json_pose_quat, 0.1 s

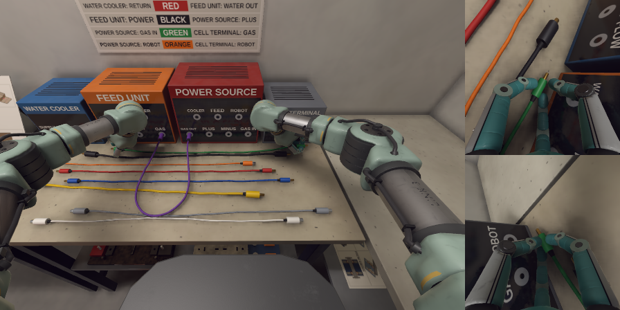R 659 -256 37, 24 -68 -70, -23 66 -72, 10, tips 0 -10 145, 14 6 146, -12 6 146. L 662 442 18, 27 59 -76, 32 69 65, 21, tips 0 20 147, 17 -8 146, -16 -8 146. Base. Head 0 45. Camera 108 0 528, 71 0 -71, 0 -100 0
{"right": {"position": [0.659, -0.256, 0.037], "rotation": [0.066, -0.154, 0.908, -0.383], "gripper": 0.010, "thumb": [0.000, -0.010, 0.145], "index": [0.014, 0.006, 0.146], "middle": [-0.012, 0.006, 0.146]}, "left": {"position": [0.662, 0.442, 0.018], "rotation": [0.071, 0.201, 0.917, 0.336], "gripper": 0.021, "thumb": [0.000, 0.020, 0.147], "index": [0.017, -0.008, 0.146], "middle": [-0.016, -0.008, 0.146]}, "base": [0.000, 0.000, 0.000], "head": [-0.001, 0.780]}

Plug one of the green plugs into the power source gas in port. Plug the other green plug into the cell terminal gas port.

{"right": {"position": [0.659, -0.255, 0.037], "gripper": 0.000, "thumb": [0.001, -0.010, 0.145], "index": [-0.001, 0.004, 0.139], "middle": [0.001, 0.004, 0.140]}, "left": {"position": [0.662, 0.443, 0.015], "rotation": [0.072, 0.200, 0.918, 0.336], "gripper": 0.015, "thumb": [0.000, 0.015, 0.147], "index": [0.013, -0.007, 0.147], "middle": [-0.013, -0.007, 0.147]}}
